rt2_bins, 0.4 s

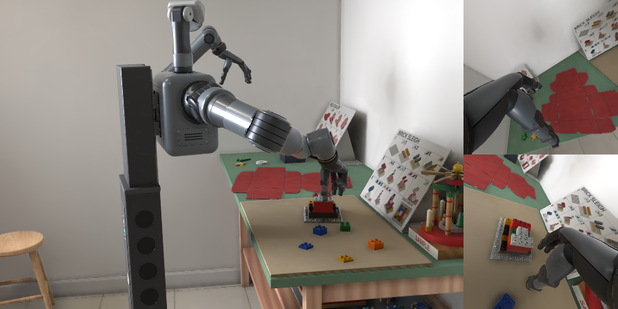R 485 -185 121, 0 0 -100, 79 61 0, 68, tips 17 3 125, 27 86 125, 6 90 125, -13 40 66. L 363 486 447, 0 0 -100, -100 0 0, 96, tips 17 13 122, 29 -106 123, 6 -107 125, -18 -107 121. Base. Camera -284 -1769 629, 26 94 -21, 96 -27 -3

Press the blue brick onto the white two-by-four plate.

0 89 98 98 127 128 91 127 128 138 128 128 124 128 128 122 128 128 128 128 128 128 128 128 128 128 0 128 128 128 128 128 128 128 128 128 128 128 128 128 128 128
